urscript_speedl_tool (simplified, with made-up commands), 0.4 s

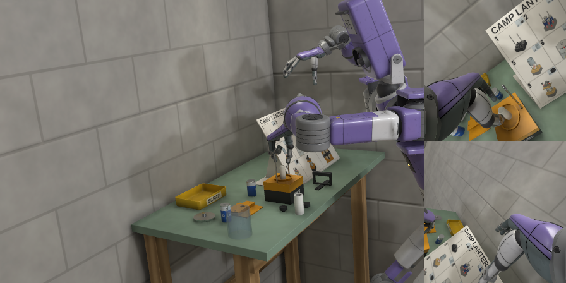R 323 252 1970, -34 94 1, -94 -34 2, 96, tips 15 -12 123, 21 106 124, 4 106 125, -13 107 122. L 194 497 1709, 0 100 0, 81 0 -59, 20, tips 15 -22 125, 15 -71 125, 7 -43 75, -10 -40 66. Base. Camera 643, -2 23 97, 99 11 0

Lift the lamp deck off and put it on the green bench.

right: speedl(in_tool([0.000, 0.000, 0.000, 0.00, 0.00, 0.00]), a=5)
right: rq_move(0)
right: set_thumb([0.000, 0.000, 0.000])
right: set_index([0.000, 0.000, 0.000])
right: set_middle([0.000, 0.000, 0.000])
right: set_ring([0.000, 0.000, 0.000])
left: speedl(in_tool([-0.001, -0.001, 0.063, 0.00, 0.00, 0.00]), a=5)
left: rq_move(213)
left: set_thumb([0.001, -0.006, -0.001])
left: set_index([-0.001, 0.004, 0.002])
left: set_middle([-0.002, 0.000, -0.002])
left: set_ring([0.000, 0.000, 0.000])
set_base([0.000, 0.000, 0.000])
